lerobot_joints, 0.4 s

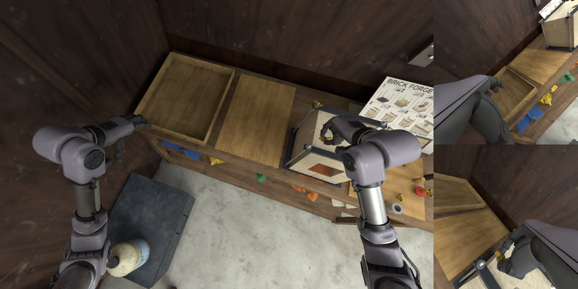R joints 3 34 127 28 -86 19, 470 -368 353, 3 0 -100, 100 2 3, 4, tips 15 33 125, 21 58 125, 5 45 63, -12 43 56, -28 40 51. L joints 9 20 131 36 -100 -8, 451 270 361, 0 0 -100, -86 50 0, 96, tips 15 25 117, 27 -118 116, 5 -119 117, -17 -119 114, -42 -113 95. Torso joints 786. Base. Head 0 68. Camera 216 0 934, 37 0 -93, 0 -100 0
{"right_j1.pos": 2.7, "right_j2.pos": 34.3, "right_j3.pos": 126.8, "right_j4.pos": 27.7, "right_j5.pos": -85.5, "right_j6.pos": 19.0, "right_grip.pos": 4, "right_thumb_x.pos": 14.7, "right_thumb_y.pos": 32.7, "right_thumb_z.pos": 124.8, "right_index_x.pos": 21.4, "right_index_y.pos": 58.0, "right_index_z.pos": 125.5, "right_middle_x.pos": 5.0, "right_middle_y.pos": 44.6, "right_middle_z.pos": 62.6, "right_ring_x.pos": -11.8, "right_ring_y.pos": 43.0, "right_ring_z.pos": 55.8, "right_little_x.pos": -27.8, "right_little_y.pos": 40.3, "right_little_z.pos": 51.2, "left_j1.pos": 8.8, "left_j2.pos": 19.9, "left_j3.pos": 131.5, "left_j4.pos": 36.0, "left_j5.pos": -100.2, "left_j6.pos": -7.7, "left_grip.pos": 100, "left_thumb_x.pos": 15.0, "left_thumb_y.pos": 25.4, "left_thumb_z.pos": 116.9, "left_index_x.pos": 27.4, "left_index_y.pos": -118.2, "left_index_z.pos": 116.3, "left_middle_x.pos": 5.0, "left_middle_y.pos": -119.1, "left_middle_z.pos": 117.0, "left_ring_x.pos": -17.5, "left_ring_y.pos": -119.5, "left_ring_z.pos": 113.8, "left_little_x.pos": -42.1, "left_little_y.pos": -112.8, "left_little_z.pos": 95.4, "t1.pos": 786.3, "forward.pos": 0.0, "left.pos": 0.0, "turn_left.pos": 0.0, "pan.pos": -0.1, "tilt.pos": 68.5}

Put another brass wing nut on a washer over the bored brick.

{"right_j1.pos": 2.0, "right_j2.pos": 32.5, "right_j3.pos": 126.1, "right_j4.pos": 26.2, "right_j5.pos": -84.7, "right_j6.pos": 17.7, "right_grip.pos": 0, "right_thumb_x.pos": 17.6, "right_thumb_y.pos": 45.4, "right_thumb_z.pos": 121.0, "right_index_x.pos": 20.4, "right_index_y.pos": 46.0, "right_index_z.pos": 120.8, "right_middle_x.pos": 5.0, "right_middle_y.pos": 44.6, "right_middle_z.pos": 62.5, "right_ring_x.pos": -11.7, "right_ring_y.pos": 43.1, "right_ring_z.pos": 55.9, "right_little_x.pos": -27.6, "right_little_y.pos": 40.4, "right_little_z.pos": 51.2, "left_j1.pos": 8.8, "left_j2.pos": 20.1, "left_j3.pos": 131.5, "left_j4.pos": 36.0, "left_j5.pos": -100.2, "left_j6.pos": -7.6, "left_grip.pos": 100, "left_thumb_x.pos": 14.9, "left_thumb_y.pos": 25.0, "left_thumb_z.pos": 117.3, "left_index_x.pos": 27.6, "left_index_y.pos": -119.0, "left_index_z.pos": 115.5, "left_middle_x.pos": 5.0, "left_middle_y.pos": -119.8, "left_middle_z.pos": 117.7, "left_ring_x.pos": -17.4, "left_ring_y.pos": -119.5, "left_ring_z.pos": 113.8, "left_little_x.pos": -42.1, "left_little_y.pos": -114.4, "left_little_z.pos": 94.0, "t1.pos": 786.2, "forward.pos": 0.0, "left.pos": 0.0, "turn_left.pos": 0.0, "pan.pos": -0.1, "tilt.pos": 68.5}
